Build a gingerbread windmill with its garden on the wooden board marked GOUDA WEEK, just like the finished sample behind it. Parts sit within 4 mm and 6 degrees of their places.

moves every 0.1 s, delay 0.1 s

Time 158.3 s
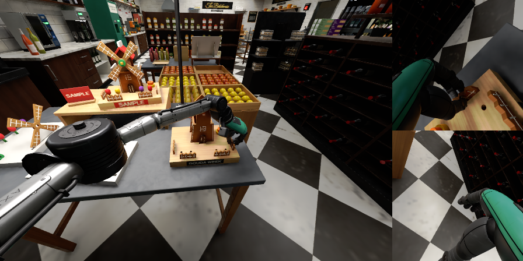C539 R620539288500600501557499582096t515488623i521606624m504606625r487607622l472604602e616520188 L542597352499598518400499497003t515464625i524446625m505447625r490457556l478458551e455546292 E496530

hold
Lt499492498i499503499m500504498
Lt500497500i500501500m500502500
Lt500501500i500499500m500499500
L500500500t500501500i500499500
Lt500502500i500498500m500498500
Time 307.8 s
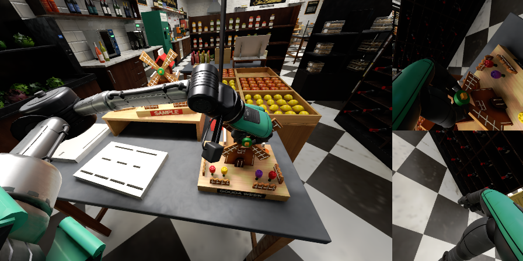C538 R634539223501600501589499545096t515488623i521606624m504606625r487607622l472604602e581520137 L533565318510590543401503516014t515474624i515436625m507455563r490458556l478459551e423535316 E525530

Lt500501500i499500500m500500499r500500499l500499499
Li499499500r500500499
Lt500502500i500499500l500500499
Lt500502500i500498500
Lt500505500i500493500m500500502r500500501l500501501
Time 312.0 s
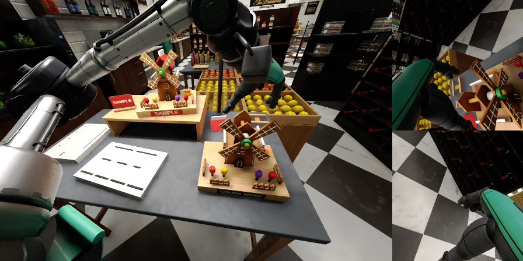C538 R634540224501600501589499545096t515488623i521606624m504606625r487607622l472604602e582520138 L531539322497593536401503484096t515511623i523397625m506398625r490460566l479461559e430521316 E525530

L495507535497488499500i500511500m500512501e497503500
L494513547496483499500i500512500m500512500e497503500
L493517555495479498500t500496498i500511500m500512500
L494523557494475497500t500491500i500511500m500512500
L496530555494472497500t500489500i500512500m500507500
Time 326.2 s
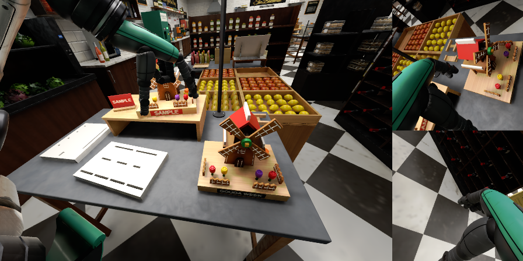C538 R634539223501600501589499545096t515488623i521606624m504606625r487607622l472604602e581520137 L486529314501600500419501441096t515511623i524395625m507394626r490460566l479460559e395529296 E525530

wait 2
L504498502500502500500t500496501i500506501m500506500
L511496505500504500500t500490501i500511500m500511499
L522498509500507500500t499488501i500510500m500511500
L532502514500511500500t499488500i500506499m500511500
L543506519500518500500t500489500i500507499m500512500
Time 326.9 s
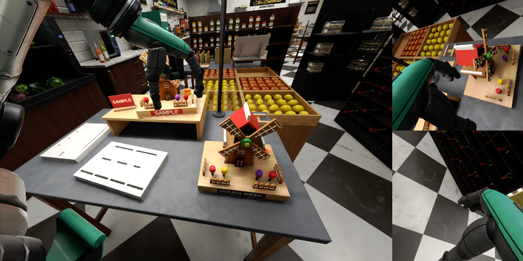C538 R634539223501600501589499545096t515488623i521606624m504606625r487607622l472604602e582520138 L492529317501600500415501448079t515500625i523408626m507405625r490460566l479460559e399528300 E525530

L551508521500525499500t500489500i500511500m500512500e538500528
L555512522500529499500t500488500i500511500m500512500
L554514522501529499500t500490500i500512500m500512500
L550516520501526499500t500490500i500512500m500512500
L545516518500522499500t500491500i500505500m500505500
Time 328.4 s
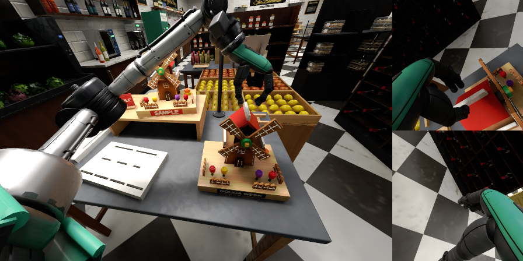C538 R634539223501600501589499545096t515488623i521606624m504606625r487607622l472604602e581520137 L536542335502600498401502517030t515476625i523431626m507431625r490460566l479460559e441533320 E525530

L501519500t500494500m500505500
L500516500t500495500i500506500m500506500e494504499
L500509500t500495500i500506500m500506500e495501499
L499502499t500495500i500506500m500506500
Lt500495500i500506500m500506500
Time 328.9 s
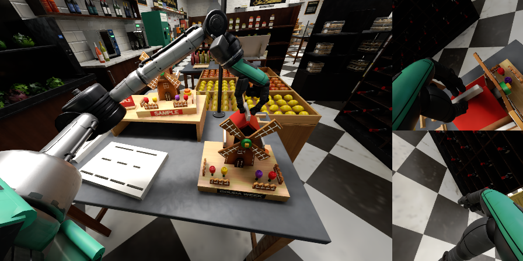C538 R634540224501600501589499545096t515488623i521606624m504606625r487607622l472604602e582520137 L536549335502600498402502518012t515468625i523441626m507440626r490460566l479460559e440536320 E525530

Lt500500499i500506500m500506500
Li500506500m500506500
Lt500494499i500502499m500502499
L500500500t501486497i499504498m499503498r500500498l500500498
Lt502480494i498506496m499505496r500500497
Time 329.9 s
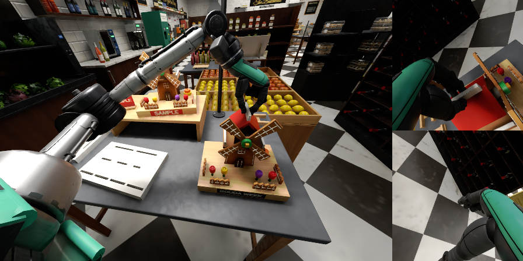C538 R634540224501600501589499545096t515488623i521606624m504606625r487607622l472604602e581520137 L536549335502600498402502518003t515464624i524446626m505446625r490460561l479460555e440536320 E525530

hold
Lr500499497l500499498
L500498500
L500497500
L501497502r499499499l500499499
L501499503
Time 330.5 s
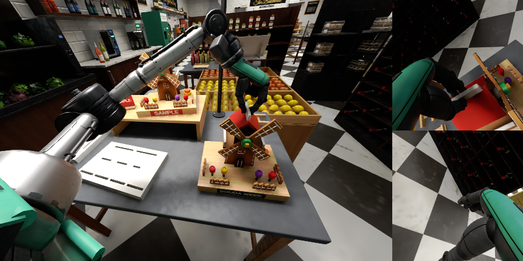C538 R634540224501600501589499545096t515488623i521606624m504606625r487607622l472604602e581520137 L536549335502600498402502518003t515464624i524446626m506446625r490459557l479459552e440536320 E525530

L500500502
L499501501r500498499
L499501500
L500501500
hold
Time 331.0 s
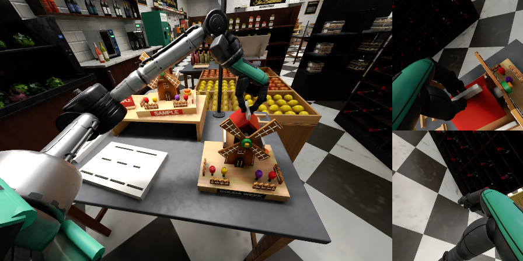C538 R634540224501600501589499545096t515488623i521606624m504606625r487607622l472604602e581520137 L536549336502600498402502518003t515464624i524446626m506446625r490457556l478458551e440536320 E525530

hold
Lt501491497i499505498m500504498
Lt500499500i500499500m500501500
Lt500501500m500499500
Lt500501500i500498500m500498500
Lt500502500i500498500m500498500
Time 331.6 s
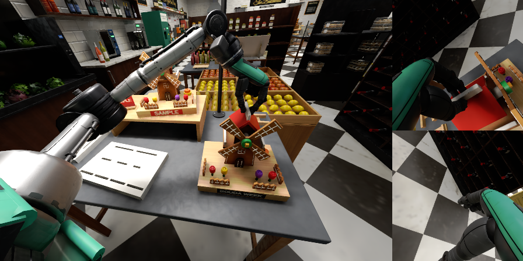C538 R634540224501600501589499545096t515488623i521606624m504606625r487607622l472604602e582520138 L536549336502600498402502518006t515465625i524445626m506445625r490457556l478458551e440536320 E525530

Lt500502500i500497500m500497500
Lt500508500i500490500m500491500r500502503l500501502
Lt500509500i500490500m500490500r500503504l501503503
Lt500506500r500502506l500502505
Lt500501500l500501503
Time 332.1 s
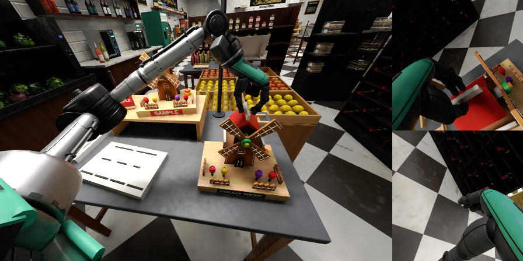C538 R634540224501600501589499545096t515488623i521606624m504606625r487607622l472604602e581520138 L536549336502600498402502518023t515473625i524435626m506436625r490459559l478460553e440536320 E525530

Ll500500502
Lr500500502l501500502
Lr500500502
Lr500500502l501500502
Lr500500502l500500502
Lr500500502
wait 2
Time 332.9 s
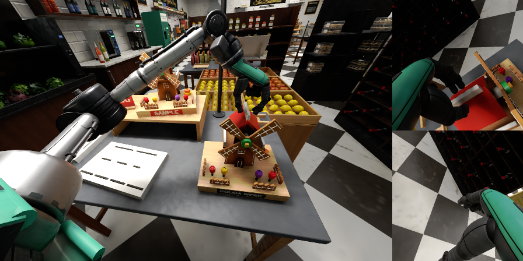C538 R634540224501600501589499545096t515488623i521606624m504606625r487607622l472604602e581520138 L536549336502600498402502518027t515474625i524433626m506433625r490460566l479461560e440536320 E525530

L500493500
L500486500
L500482500
L500482499
L500483499
L500486500
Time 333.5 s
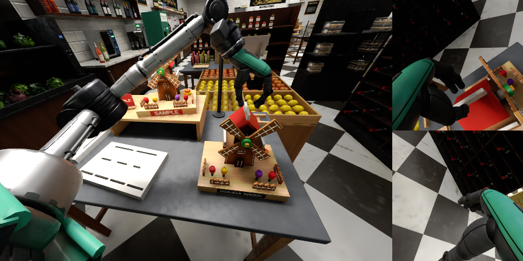C538 R634540224501600501589499545096t515488623i521606624m504606625r487607622l472604602e581520138 L536543336502600498402502518027t515474625i524433626m506433625r490460566l479461560e442533320 E525530

L500492500
hold
hold
hold
L497494500500499501500
L493487499500497501500
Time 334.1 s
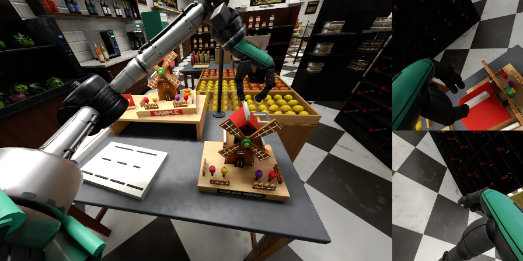C538 R634540224501600501589499545096t515488623i521606624m504606625r487607622l472604602e582520137 L536539336502600498402502518027t515474625i524433626m506433625r490460566l479461560e443531320 E525530

L485480496500493500500
L475477494500489500500
L464471493501482500500
L456467492500476500500e459484488
L452465491500472500500
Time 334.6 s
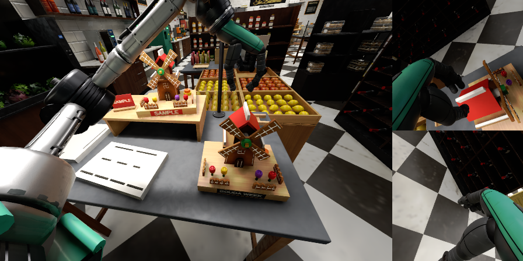C538 R634540224501600501589499545096t515488623i521606624m504606625r487607622l472604602e581520137 L526529334501600499400501501027t515474625i524433626m506433625r490460566l479461560e434527318 E525530

L451465491500470501500
L454468491500473501500
L458472493500477501500
L465477494499483501500
L471481495499487501500
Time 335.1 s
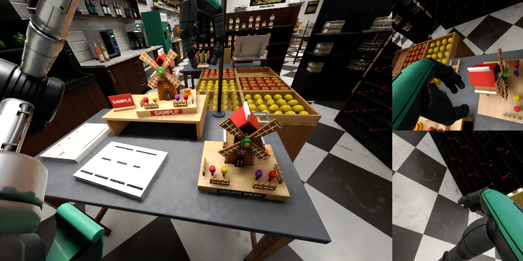C538 R634539223501600501589499545096t515488623i521606624m504606625r487607622l472604602e582520138 L504514330502600500409502458027t515474625i524433626m506433625r490460566l479461560e417520310 E525530

L479488497500492501500
L485493498500495501500
L492497499
hold
L500500500500500500500
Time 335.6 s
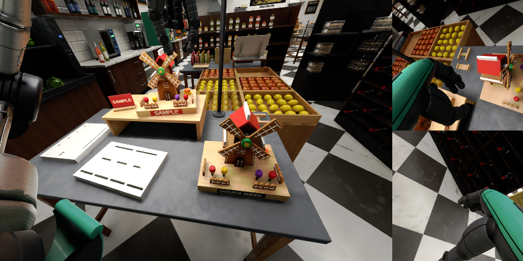C538 R634539223501600501589499545096t515488623i521606624m504606625r487607622l472604602e582520138 L492507328501600500419501442027t515474625i524433626m506433625r490460566l479461560e412518307 E525530

hold
Lt500502500i500498500m500498500
Lt500507500i500492500m500492500
Lt500513500i500487500m500487500
Lt500516500i500484500m500484500
Lt500517500i500484500m500483500
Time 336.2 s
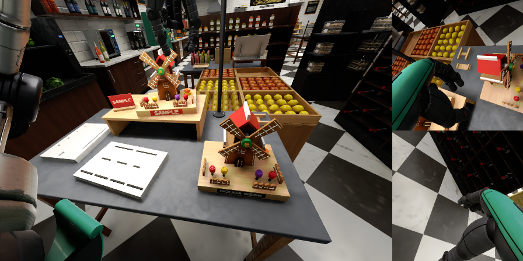C538 R634539223501600501589499545096t515488623i521606624m504606625r487607622l472604602e581520137 L492507328501600500419501442041t515481625i524425626m506425625r490460566l479461560e412518307 E525530

Lt500517500i500483500m500483500
Lt501517499i499487500m500483500
Lt501515498i499489499m500485500
Li500491498
Lt500504499
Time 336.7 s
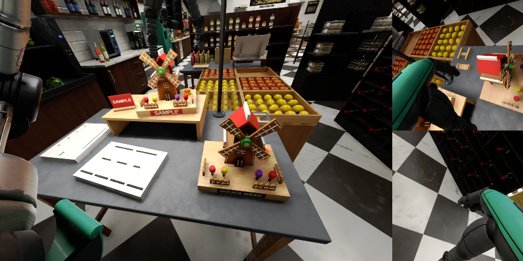C538 R634539223501600501589499545096t515488623i521606624m504606625r487607622l472604602e581520137 L492507328501600500419501442095t515508624i523400626m507397626r490460566l479461560e412518307 E525530

hold
hold
hold
hold
hold
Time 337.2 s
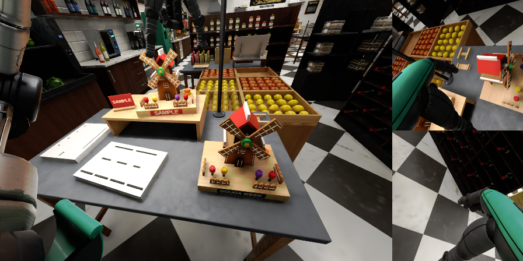C538 R634539223501600501589499545096t515488623i521606624m504606625r487607622l472604602e581520137 L492507328501600500419501442096t515512623i524394624m507393626r490460566l479461560e412518307 E525530

hold
hold
hold
hold
hold
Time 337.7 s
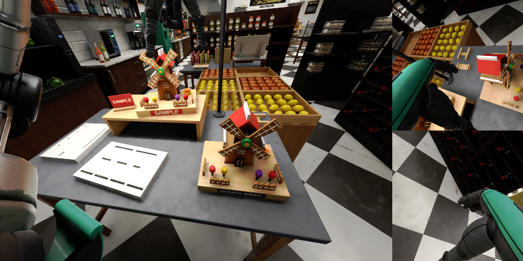C538 R634539223501600501589499545096t515488623i521606624m504606625r487607622l472604602e581520137 L492507328501600500419501442096t515512623i524394624m507393626r490460566l479461560e412518307 E525530

done
